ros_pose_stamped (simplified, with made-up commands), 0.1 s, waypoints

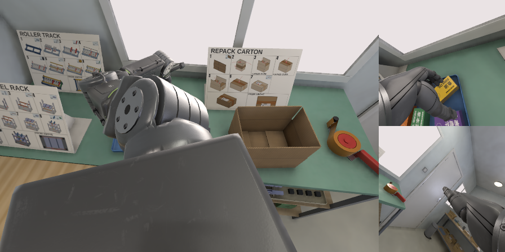R 503 -340 1100, 56 31 -77, 67 37 64, 25, tips 47 87 63, 22 121 82, 4 129 85, -15 122 82, -34 104 71. L 140 714 937, 14 -22 -97, 18 -95 24, 64, tips 13 -1 105, 18 -78 105, 3 -78 105, -10 -79 102, -23 -79 90. Base. Head 75 57. Camera 69 68 1576, 14 53 -83, 97 -26 0
right_pose: {position: {x: 0.5027, y: -0.3399, z: 1.0997}, orientation: {x: 0.479, y: 0.808, z: 0.296, w: 0.172}}
right_gripper: {position: 0.0253}
right_thumb: {thumb_x: 0.0471, thumb_y: 0.0869, thumb_z: 0.0626}
right_index: {index_x: 0.0224, index_y: 0.1206, index_z: 0.0815}
right_middle: {middle_x: 0.0037, middle_y: 0.1291, middle_z: 0.0855}
right_ring: {ring_x: -0.0146, ring_y: 0.1217, ring_z: 0.0820}
right_little: {little_x: -0.0338, little_y: 0.1036, little_z: 0.0714}
left_pose: {position: {x: 0.1399, y: 0.7139, z: 0.9371}, orientation: {x: 0.986, y: 0.100, z: 0.057, w: 0.118}}
left_gripper: {position: 0.0642}
left_thumb: {thumb_x: 0.0127, thumb_y: -0.0009, thumb_z: 0.1049}
left_index: {index_x: 0.0177, index_y: -0.0778, index_z: 0.1054}
left_middle: {middle_x: 0.0035, middle_y: -0.0776, middle_z: 0.1050}
left_ring: {ring_x: -0.0102, ring_y: -0.0785, ring_z: 0.1021}
left_little: {little_x: -0.0232, little_y: -0.0791, little_z: 0.0902}
base: {forward: 0.0000, left: 0.0000, turn_left: 0.000}
head: {pan: 1.307, tilt: 0.988}

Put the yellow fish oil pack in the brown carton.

right_pose: {position: {x: 0.5032, y: -0.3396, z: 1.0996}, orientation: {x: 0.479, y: 0.808, z: 0.296, w: 0.172}}
right_gripper: {position: 0.0252}
right_thumb: {thumb_x: 0.0470, thumb_y: 0.0870, thumb_z: 0.0626}
right_index: {index_x: 0.0224, index_y: 0.1201, index_z: 0.0815}
right_ring: {ring_x: -0.0152, ring_y: 0.1211, ring_z: 0.0822}
left_pose: {position: {x: 0.1151, y: 0.7519, z: 0.9126}, orientation: {x: 0.986, y: 0.145, z: 0.044, w: 0.065}}
left_gripper: {position: 0.0643}
left_thumb: {thumb_x: 0.0128, thumb_y: -0.0008, thumb_z: 0.1049}
left_index: {index_x: 0.0176, index_y: -0.0779, index_z: 0.1054}
left_middle: {middle_x: 0.0035, middle_y: -0.0777, middle_z: 0.1050}
left_ring: {ring_x: -0.0103, ring_y: -0.0788, ring_z: 0.1021}
left_little: {little_x: -0.0228, little_y: -0.0791, little_z: 0.0903}
head: {pan: 1.302, tilt: 0.987}
